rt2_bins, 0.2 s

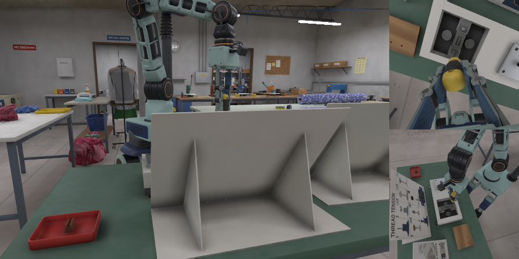R 452 -40 243, 0 0 -100, 10 -99 0, 30. Base. Camera 960 -654 318, -71 68 -20, 69 72 0

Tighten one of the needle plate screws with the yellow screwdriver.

0 128 127 128 128 126 36 253 128 128 128
